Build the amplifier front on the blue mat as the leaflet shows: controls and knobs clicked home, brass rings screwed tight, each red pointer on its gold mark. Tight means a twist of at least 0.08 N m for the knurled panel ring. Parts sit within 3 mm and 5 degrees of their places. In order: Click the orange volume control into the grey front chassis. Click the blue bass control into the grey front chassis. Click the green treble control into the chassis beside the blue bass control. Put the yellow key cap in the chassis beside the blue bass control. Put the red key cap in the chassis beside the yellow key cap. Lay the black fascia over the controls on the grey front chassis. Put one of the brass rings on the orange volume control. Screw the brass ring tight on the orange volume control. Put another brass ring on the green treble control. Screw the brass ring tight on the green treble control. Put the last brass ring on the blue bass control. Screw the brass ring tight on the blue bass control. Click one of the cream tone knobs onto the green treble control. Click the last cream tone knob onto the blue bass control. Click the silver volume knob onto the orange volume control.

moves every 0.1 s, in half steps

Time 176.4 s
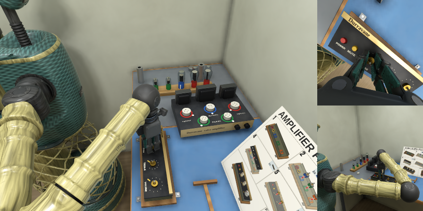C540 R485655375500600500546500411018e416618278

R499500501500590500500
R499500501500600500500e503502500
R499500501500602500500
R499500501500600500500
R499500501499602501500
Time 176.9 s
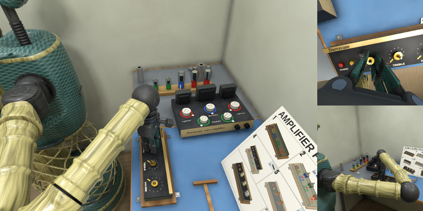C540 R485655375500600501453501412018e415618278

R499500501499602501500e503500500
R499500501500602500500
R499500501500602500500
R499500501499602501500e506506500
R499500501499602501500
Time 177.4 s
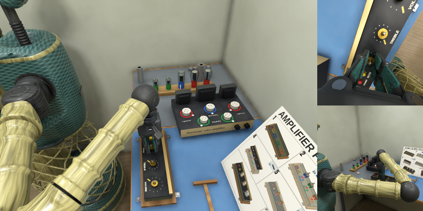C540 R485655375501600500401501490018e416618278

R499500501500600500500
R499500501500600500500
R499500501499602501500
R499500501499604501500
R499500501500602500500e501504499
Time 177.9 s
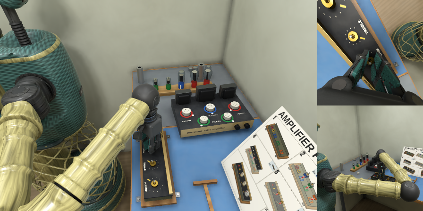C540 R485655375501600500436501577018e416617278

R499500501500600500500
R499500501501602501500
R499500501500604500500
R499500501500600500500e501506499
R499500501500600500500
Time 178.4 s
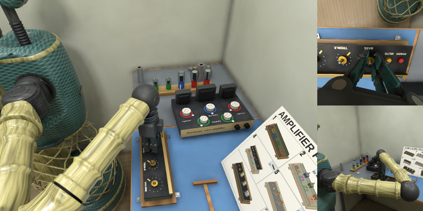C540 R485655375500600500527500596018e416617278

R499500501500602500500
R499500501500602500500
R499500501500602500500
R499500501500602500500
R499500501500596500500
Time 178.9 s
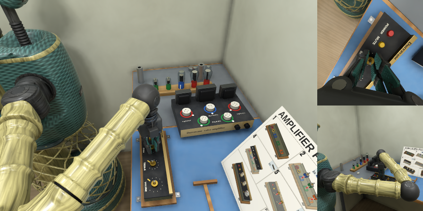C540 R485655375500600500595500531018e416616278

R499500501500560500500e500508497
hold
hold
hold
R499500501500500500510
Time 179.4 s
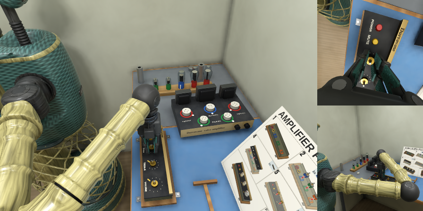C540 R485655375500600500600500505018e416617278

R499500501500500500509
hold
hold
R499498501500476500500
R499498501500434500500
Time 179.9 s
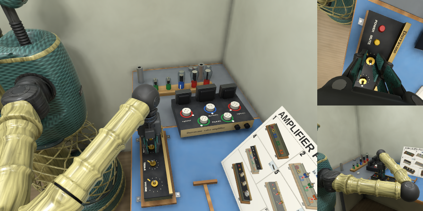C540 R485655375500600500598500519027e416617278

R501500501500406500500
R501500501500400500500
R500500500500400500500e500502500
R499498501500398500500
R499498501500398500500
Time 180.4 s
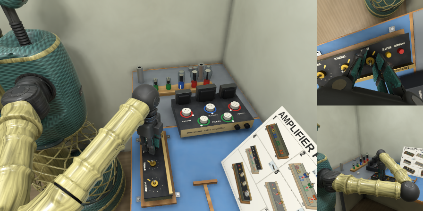C540 R485655375500600500549500587027e416617278

R499498501500400500500e503508500
R500500500500398500500
R500500500500398500500
R500498503500398500500
R500498503500400500500
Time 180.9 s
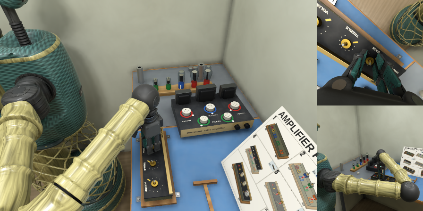C540 R485655375500600500455500589027e416617278

R500500500500400500500
R500500500500400500500e501506499
R499500501500398500500
R499500501500398500500
R499498501500400500500
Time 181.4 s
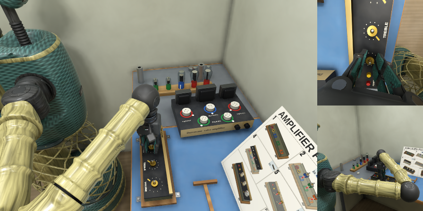C540 R485655375500600500401500513027e416617278

R499498501500400500500e501504499
R501498501500398500500
R501500501500398500500
R499498501500400500500
R499498501500398500500e500504497
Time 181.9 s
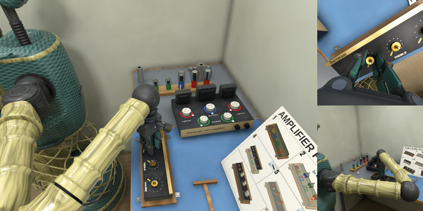C540 R485655375500600500441500419027e416617278

R500500500500398500500
R500500500500398500500
R499498501500400500500
R500498503500400500500e501506499
R501500501501408501500
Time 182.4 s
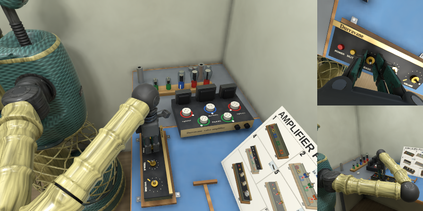C540 R485655375500600500533500405027e416618278

R500500500501444501500
R499498501500480500473
hold
hold
R499500501500500500500
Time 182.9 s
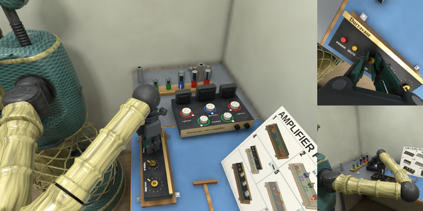C540 R485655375500600500548500412018e416618278

R499500501500510500500
R499500501500548500500
R499500501500584500500
R499500501500598500500
R499500501500602500500e503504500
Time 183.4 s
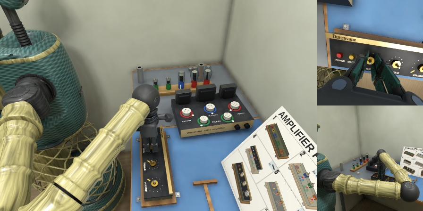C540 R485655375500600501487501401018e416617278

R499500501500602500500
R499500501500602500500
R499500501499602501500
R499500501499602501500e504506498
R499500501500602500500
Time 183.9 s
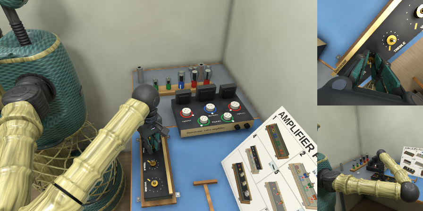C540 R485655375500600501410501456018e416618278

R499500501500602500500
R499500501499602501500
R499500501499602501500
R499500501499602501500
R499500501499602501500
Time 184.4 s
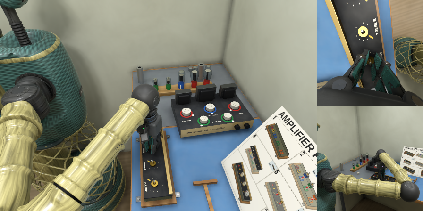C540 R485655375501600500413501549018e415617278

R499500501500602500500e503506500
R499500501500602500500
R499500501500600500500
R499500501499602501500
R499500501501602501500e501500501
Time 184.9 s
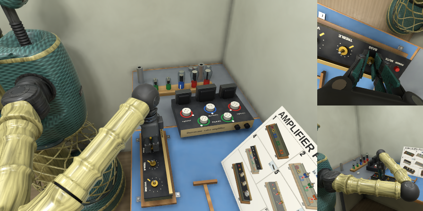C540 R485655375500600500493500600018e416617278

R499500501500602500500
R499500501500602500500
R499500501500602500500e500504497
R499500501500602500500
R499500501501602501500
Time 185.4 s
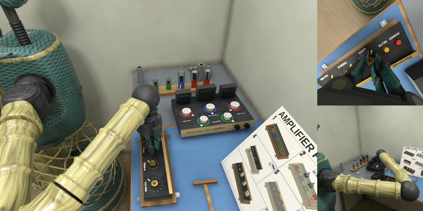C540 R485655375500600500579500562018e416617278

R499500501500602500500
R499502501500600500500
R499502501500572500500e500502500
R499500501500530500500
hold
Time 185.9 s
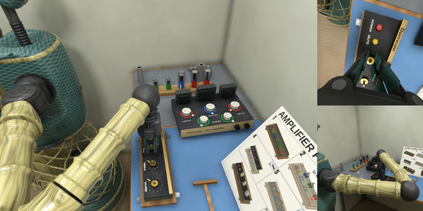C540 R485655375500600500600500505018e416617278

hold
R499500501500500500510
R499500501500500500509
hold
hold
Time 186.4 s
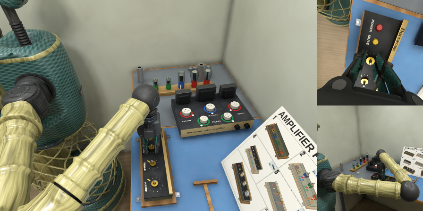C540 R485655375500600500600500505027e416617278

R499500501500486500500
R499500501500448500500
R501498501500414500500
R501498501500400500500e503506500
R499500501500398500500
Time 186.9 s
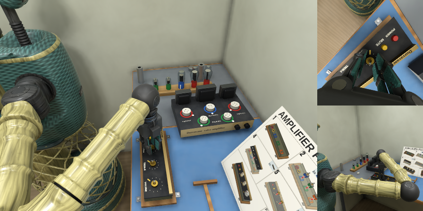C540 R485655375500600500576500565027e416617278

R499500501500400500500
R500498500500400500500
R500500500499398501500
R500500500500398500500e503508500
R500500503500398500500
